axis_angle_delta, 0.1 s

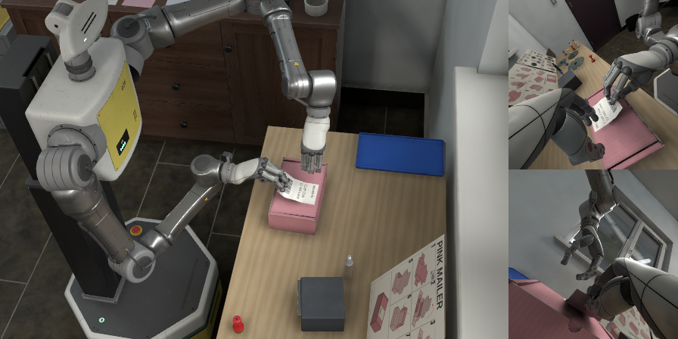R 547 43 849, 85 -5 -53, 52 -4 85, 0, tips 17 43 134, 26 54 135, 7 55 135, -12 52 132. L 617 105 890, 0 14 -99, 0 99 14, 41, tips 14 -22 134, 25 -79 136, 7 -80 135, -11 -79 131. Base. Camera 777 -1094 2259, -17 63 -76, 98 19 -6

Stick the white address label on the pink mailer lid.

right position: 0.0 0.0 -0.3; rotation: -0.10 0.99 0.04 0.1; thumb: 0.0 1.9 -0.8; index: -0.4 -1.3 -0.6; middle: -0.1 -0.8 -0.4; ring: 0.0 0.0 0.0
left position: 0.1 0.0 0.0; gripper: 4.1; thumb: 0.0 0.0 0.0; index: 0.0 0.1 0.0; middle: 0.0 0.0 0.0; ring: 0.0 0.0 0.0
base: 0.0 0.0 0.0
